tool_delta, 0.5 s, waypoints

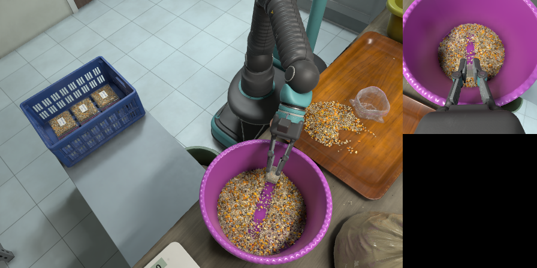R 115 728 353, -30 65 -70, -92 -1 39, 11. Camera 1613, -8 84 54, 100 10 0

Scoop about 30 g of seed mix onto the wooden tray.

R511504523499459504489
